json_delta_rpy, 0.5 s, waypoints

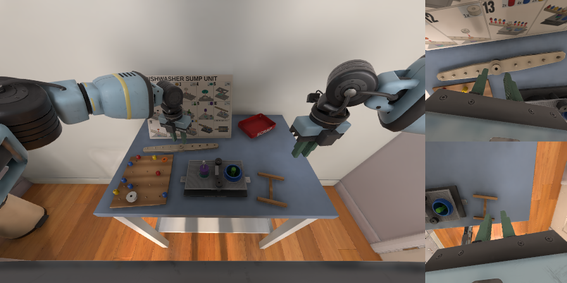R 447 -262 162, 0 0 -100, 11 -99 0, 21. L 602 142 60, 0 1 -100, -34 -94 0, 35. Base. Head 0 46. Camera 178 0 489, 69 0 -72, 0 -100 0

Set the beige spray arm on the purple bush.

{"right": {"position": {"x": -0.2, "y": 0.0, "z": -0.1}, "rotation": {"roll": 0.3, "pitch": -0.4, "yaw": 0.0}}, "left": {"position": {"x": 0.0, "y": 0.2, "z": -32.3}, "rotation": {"roll": -0.4, "pitch": 0.2, "yaw": -0.8}}, "head": {"pan": 0.0, "tilt": -0.1}}
